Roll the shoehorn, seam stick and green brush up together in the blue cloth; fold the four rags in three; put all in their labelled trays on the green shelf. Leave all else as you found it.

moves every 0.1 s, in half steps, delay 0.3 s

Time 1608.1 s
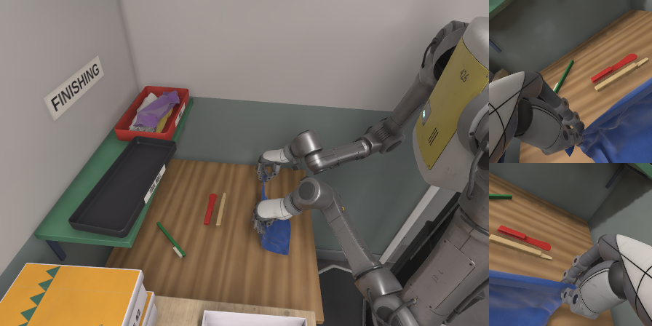C541 R530683442491600497409493541000t519549631i526561636m507559635r489555632e640644462 L525683389494600507600507493000t517458635i526445636m507446635r488449632e591645304

R471532505500496503500t501519491 L470532499499496502500t504468486
R471530505500496503500t501519491 L472532501499496502500t504468485
R473532505498496503500t501519491 L472530501500496503500t504468485
R473530505498496503500t501519491 L473530499500496503500t504468485
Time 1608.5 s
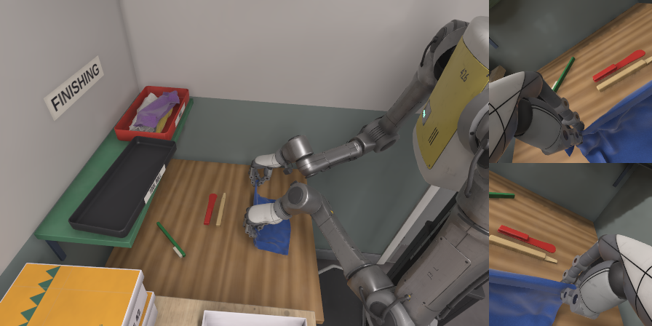C541 R522691443491599496408493539000t519549631i526561636m507559635r489555632e635643463 L518691389493600506600507496000t517458635i526445636m507446635r488449632e589645307

R473528505t501519491 L474530500499496502500t504468486
R475526503499498502500t501519491 L474528500500496500500t504468486
R476526504500498503500t501519491 L474526500t504468485
R476526504502496501500t501519491 L477526500500498500500t504468485e478498508
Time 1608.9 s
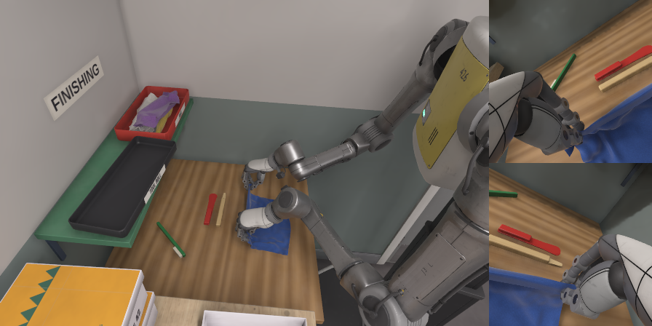C541 R516697443489599494407492536000t519549631i526561636m507559635r489555632e630643463 L512697390492600506600508499000t517458635i526445636m507446635r488449632e586645310

R478524503t501519491 L478526498t504468485
R478522503500498500500t501519491 L478524498502498501500t504468486
R479522504t501519491 L480522500502496501500t504468486
R479522504500498500500t501519491 L480522500t504468485
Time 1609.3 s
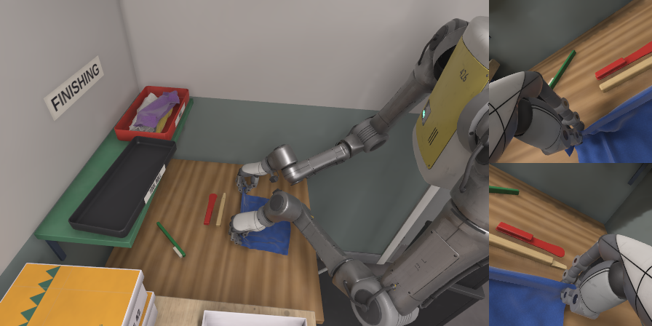C541 R511703444489599495406491534000t519549631i526561636m507559635r489555632e625642461 L506703390492600505600508500000t517458635i526445636m507446635r488449632e582645313

R482520504t501519491 L480520500t504468485
R490512503500498503500t501519491 L488514499t504468485
Rt501519491 L497506498500498500500t504468486
R504500501500500500500t501519491 Lt504468486
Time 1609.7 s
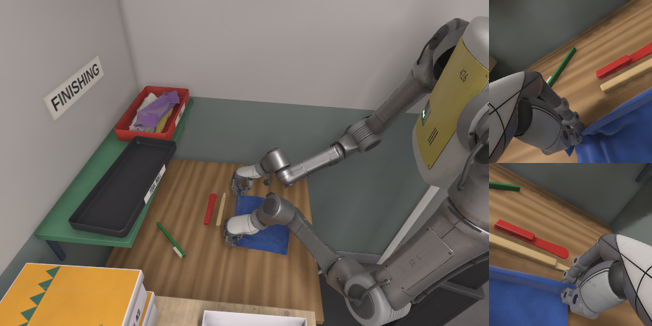C541 R506707444489599494406492533000t519549631i526561636m507559635r489555632e619642460 L502707391492599506600508502000t517458635i526445636m507446635r488449632e579644315

Rt501519491 Lt504468485
R502500501t501519491 Lt504468485
Rt501519491 Lt504468485
Rt501519491 Lt504468486
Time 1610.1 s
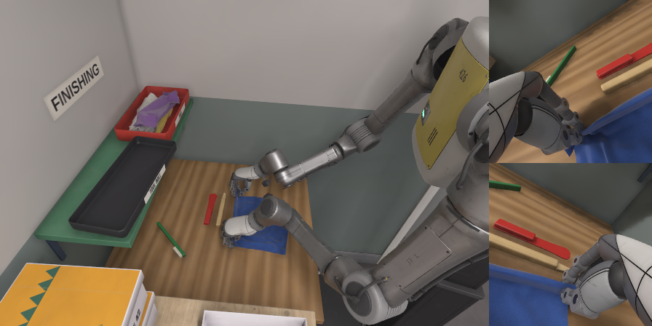C541 R505709444489599494406491532000t519549631i526561636m507559635r489555632e618642459 L500709391491599506600508503000t517458635i526445636m507446635r488449632e578644316

Rt501518491 Lt504468486r500499500
R502500501t500511495i497489495m500496498r500503500 L502502497t503476490i496512495m499504497r500495500
R502504501t498496500i498500498m500504499r500509500 L502504497t500495496i498497499m499493499r500488501
Rt497483503i498509500m500510501r500511500 Lt498509499i499489499m499486500r500486500
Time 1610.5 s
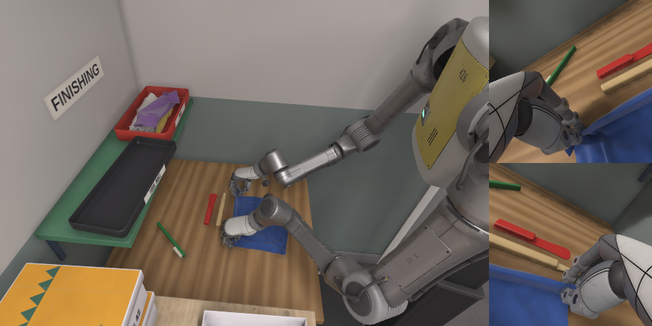C541 R504709444489599494406491532000t519549631i526561636m507559635r489555632e618641459 L500709391491599506600508503000t517458635i526445636m507446635r488449632e578644316

R502502501t497481503i499510500m500511501r500513500 L501504498t498513499i499483500m500484500r500484500
R500500500t497484502i500509501 L500502500t498514501i499486500r500491499
Rt499497501i500500501m500499500r500502500 Lt500501501i499498500m500500501r500500499
R500490500t500499500i500501500m500501500r500502500 L500492500t500500501i500501500m500500501r500500499
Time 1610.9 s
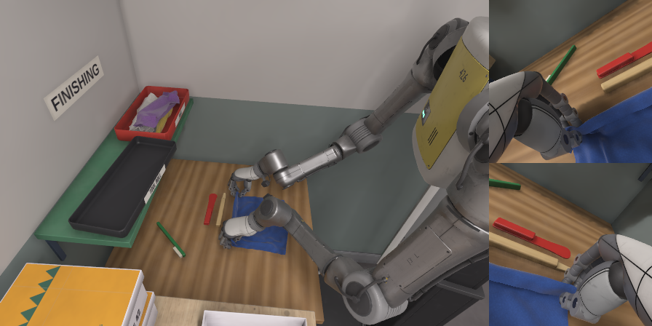C541 R504709444489599494406491532011t517539633i525566635m507566635r489564631e618641459 L500709390491599505600508503008t517461633i525438635m506436635r488436632e578644317

R502480501t500498500i500503500m500503500r500504500 L501482498t500502500i500498500m500497500r500496500
R502466501 L500470497t499504500r500494500
R500458503e500492523 L500462497
R500456503m500501500 L500458497
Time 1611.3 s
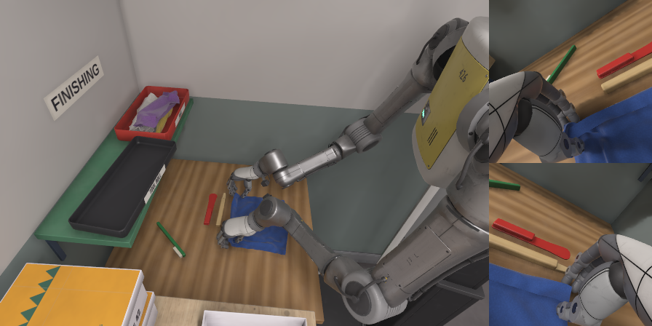C541 R504708445489599494406491532023t515531634i525570636m507570635r489571632e617641459 L499709391492599506600508503022t515468635i525430636m507431636r488431631e578644317

R500464503 L501458496e490496490
R500476500500496500500 L502462494500504500500t499504500i500497500m500496500r500497500
R497484498500494500500 L505464491500506500500t499505500i500495500m500495500r500495500
R495488493500494500500 L513466487501506498500
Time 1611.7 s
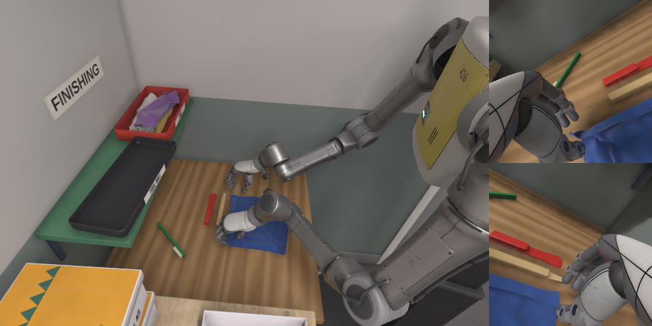C541 R504700445489599494406491532029t515528634i525574636m507573636r489574632e618640463 L499701390492599506600508503029t515472635i525427636m507427635r488426631e578644315

R492490491500494500500 L519466482501506498500m500498500
R490490487502492501500 L524466476501508498500
R490490484502492501500 L529466472501508498500
R488492480500494500500 L536466467503506500500e516494454
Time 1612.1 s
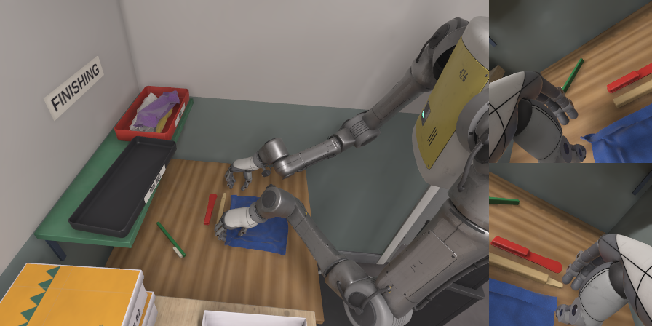C541 R503697444489599494405491529030t515528634i525574636m507574636r489574632e617640465 L501694388492599507600508500038t514476635i525422636m507422635r488421631e578643311

R487492477500494500500 L540466465503506500500
R484492475500492500500 L545468462501508498500
R483494474500492500500 L548468459500508500500
R481496470500494500500 L553468455500506500500
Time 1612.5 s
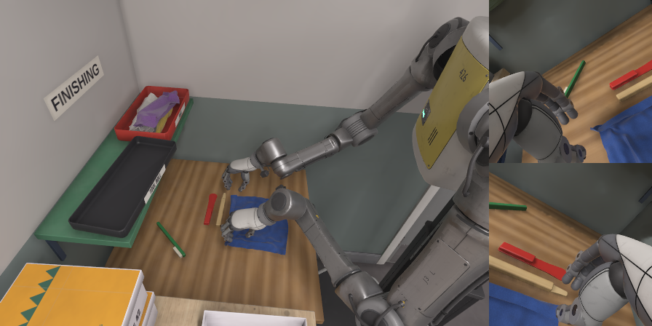C541 R500696441489599494403491524030t515528634i525574636m507574636r489574632e614639465 L507687382493599508600508495039t514477635i525422636m507422635r488421631e581643302

R480496467502494501500 L558468452501506498500e533484439
R479494465502494501500 L561468449501506498500
R479496465500494500500 L561470449501508498500
R486496476500496500500 L543478465
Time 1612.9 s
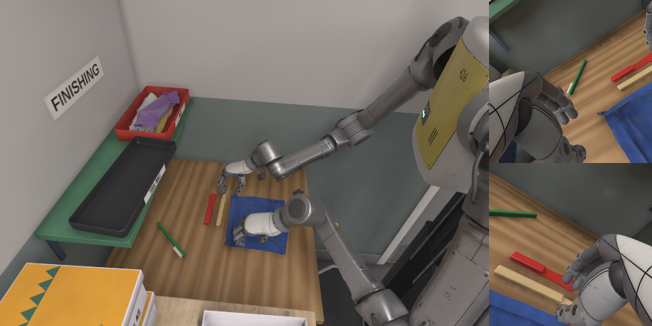C541 R497695436490599493402491520030t515528634i525574636m507574636r489574632e610638462 L516681375493599509599508490039t514477635i525422636m507422635r488421631e589641291

hold
hold
hold
hold
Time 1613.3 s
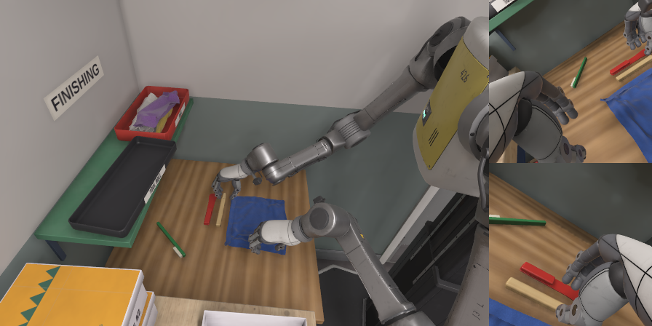C541 R492695429490599494402491516030t515528634i525574636m507574636r489574632e605637459 L527675365494599511599507486039t514477635i525422636m507422635r488421631e597637278

hold
hold
hold
hold
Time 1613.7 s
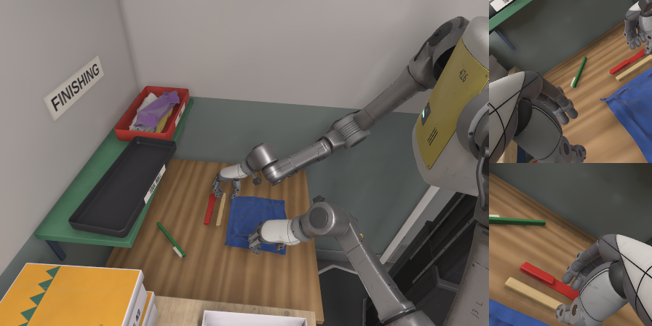C541 R492695430490599494402491516030t515528634i525574636m507574636r489574632e605637459 L527675365495599510599507486039t514477635i525422636m507422635r488421631e596637278

R492502494501498498500t500499500m500501500r500501500
R481504485500496497500t499496500i500504500m500504500r500504500
R475506480500496497500t499492500i500507500m500508500r500507500
R475508483t498490500i500510500m500510500r500510500
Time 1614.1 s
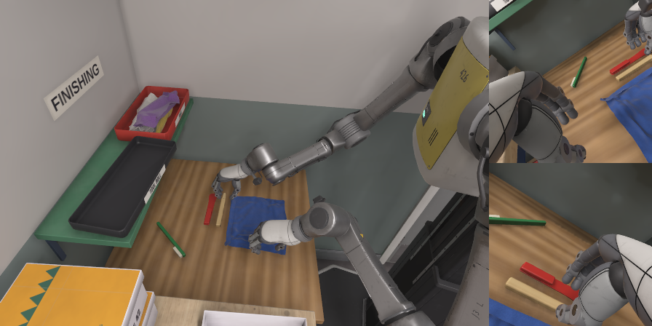C541 R492695429490599494402491516030t515528634i525574636m507574636r489574632e605637459 L527675365495599511599507486039t514477635i525422636m507422635r488421631e596637278

R478508483500498497500t498489500i500511500m500510500r500511500
R481508485500496497500t498489500i500511500m500510500r500511500 L504498501
R483508486t498489500i500511500m500511500r500511500
R485510490501496498500t499491500i500508500m500509500r500508500
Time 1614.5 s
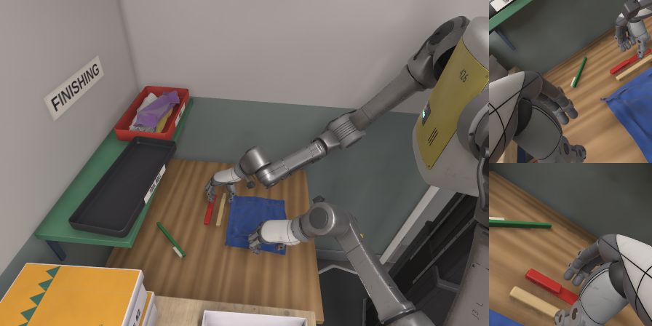C541 R487697425492599494401493513048t513519634i525583636m507583636r489583632e599635455 L527675365495599510599507486039t514477635i525422636m507422635r488421631e596637278

R488512493
R489512491500496497500
R495512493
R497512498498498499500
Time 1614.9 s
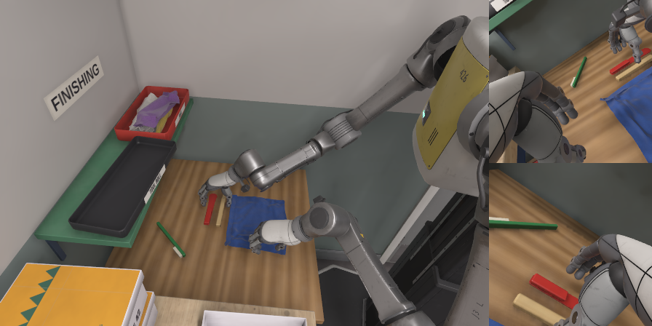C541 R483699423494600494401495511071t511507634i525595636m507595636r489595632e593633452 L527675365495599511599507486039t514477635i525422636m507422635r488421631e597637278

R500514500
R502514501
R503516500500500500500
R503518500
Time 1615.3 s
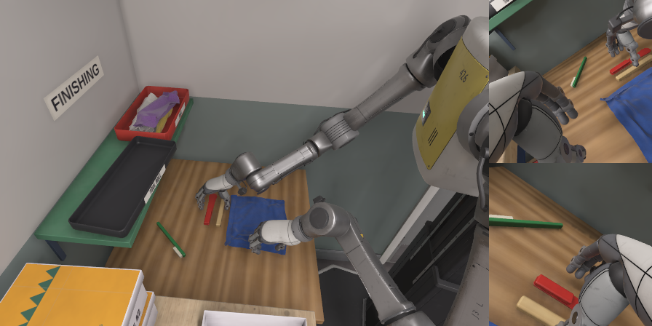C541 R481703422496600493400497509076t511505634i525596636m507597636r489597632e590631449 L527675365495599511599507486039t514477635i525422636m507422635r488421631e597637278

R502518501
R503520502
R503520502
R503518500
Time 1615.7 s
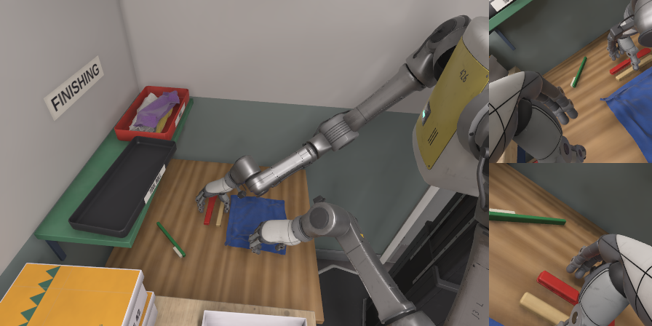C541 R481706421497600493400497509076t511505634i525596636m507597636r489597632e589631447 L527675365495599511599507486039t514477635i525422636m507422635r488421631e597637278

R503510500
hold
hold
hold
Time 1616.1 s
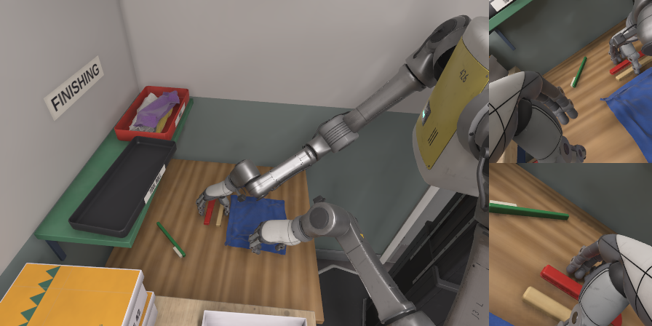C541 R481711421497600493400497509076t511505634i525596636m507597636r489597632e588630444 L527675365495599511599507486039t514477635i525422636m507422635r488421631e597637278

hold
R502498501
R500498503
R500498503
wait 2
Rm500498500r500499500
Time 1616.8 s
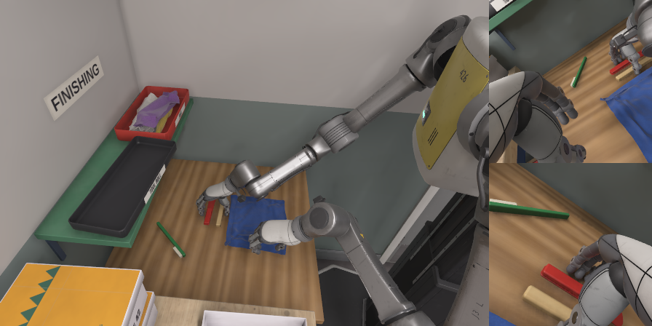C541 R481712422497600493400497509076t511505634i525596636m507597636r489597632e588630444 L527675365495599511599507486039t514477635i525422636m507422635r488421631e597637278

Rt500503500i500497500m500496500r500496500
Rm500495500
Rt501504500i500497500m500495500r500496500
R503498500500500503500i500497500m500496500r500496500
Rt501504500i500497500m500496500r500495500
Ri500496500m500496500r500496500
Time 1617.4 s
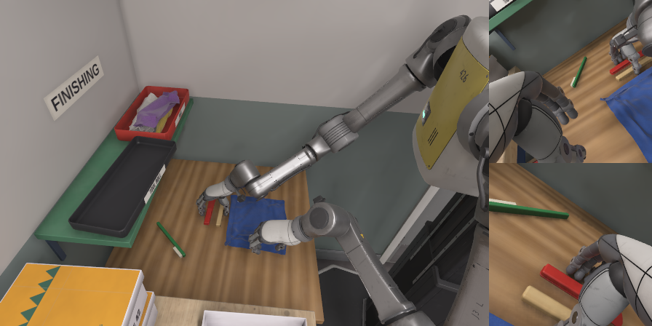C541 R481712422497600493400497509072t511506634i525595636m507594636r489594632e587630444 L527675365495599511599507486039t514477635i525422636m507422635r488421631e597637278

R503498502t501504500i500496500m500496500r500495500
Ri500496500m500496500
R503498502500500503500t501504500i500496500m500496500r500496500
Rt501504500i500495500m500496500r500496500
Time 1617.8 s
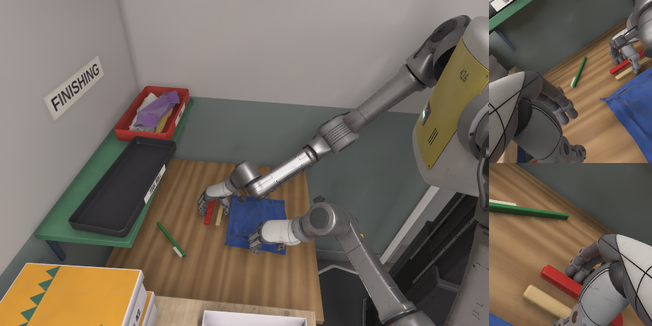C541 R481711422495600493400496509063t512510634i525590636m507588636r489588632e588630444 L527675365495599511599507486039t514477635i525422636m507422635r488421631e597637278

Rt501505500i500495500m500495500r500495500
Rt501505500i500494500
Rt501505500
Rt501505500i500495500m500496500r500496500
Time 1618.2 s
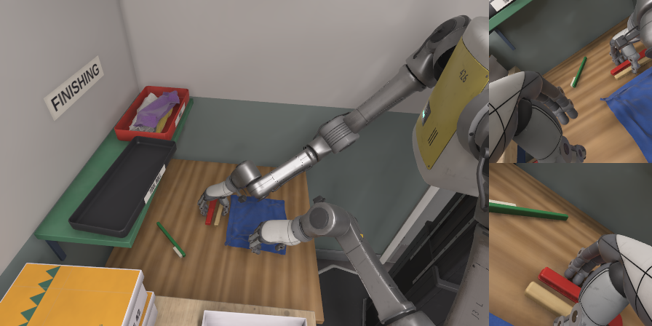C541 R481711422495600494400495509055t512513634i525586636m507583636r489584632e588631444 L527675365495599511599507486039t514477635i525422636m507422635r488421631e597637278

Rt501505500
Rt501505500
Rt500502499i500498499r500498500
Rt500506499i500495499m500498499r500495500
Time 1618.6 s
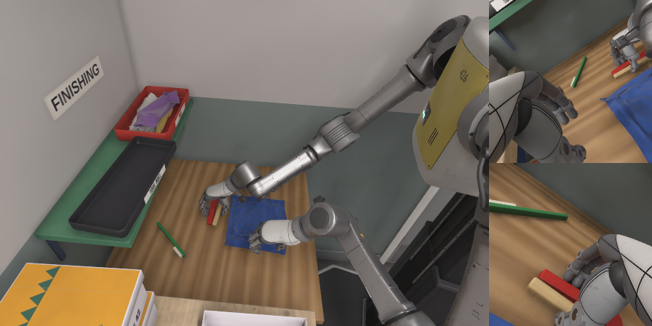C541 R481711422495600494400495509043t513519634i525578636m507578636r489579632e588631444 L527675365495599511599507486039t514477635i525422636m507422635r488421631e597637278

Rt501510498i499493498m500496498r500494500
Rt501514497i499491498r500497499
Rt501514497r500497499
Rt501514498m500497500r500497499
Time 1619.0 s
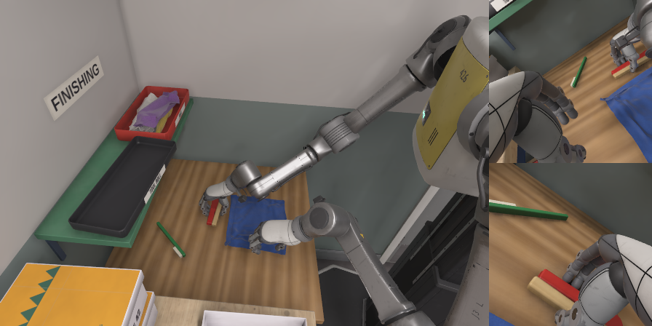C541 R481711422494600494400495509038t514522634i525576635m507576636r489575632e588631444 L527675365495599511599507486039t514477635i525422636m507422635r488421631e597637278

Rt501514498r500497499
Rt500514498
Rt500514497
Rt500514497r500498499
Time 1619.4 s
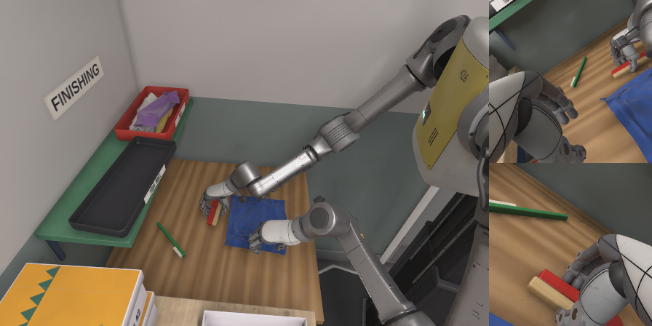C541 R481711422494600494400495509036t514523634i525575635m507575635r489573632e588631444 L527675365495599511599507486039t514477635i525422636m507422635r488421631e597637278

Rt500514497
Rt500514497
Rt500514497
Rt500514498
